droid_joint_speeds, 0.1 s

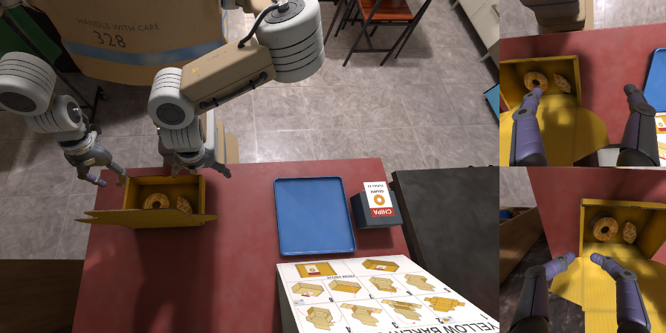R joints 99 11 -97 108 -84 -9 97, 392 -113 188, 26 0 -97, 0 100 0, 23, tips 0 -20 146, 0 19 146. L joints 109 11 -112 100 -69 14 86, 377 126 184, 1 0 -100, 3 100 0, 126, tips 0 74 146, 0 -73 147. Torso joints 617. Base. Camera 603 218 800, -37 7 -93, 6 100 5

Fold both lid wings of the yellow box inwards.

[0.00, 0.00, 0.00, 0.00, 0.00, 0.00, 0.00, 0.82, 0.000, 0.000, 0.000, 0.000, 0.000, 0.000, 0.14, 0.03, -0.01, -0.01, 0.01, 0.08, -0.46, 0.08, 0.000, 0.036, -0.029, 0.000, -0.065, -0.037, 0.000, 0.000, 0.000, 0.00]
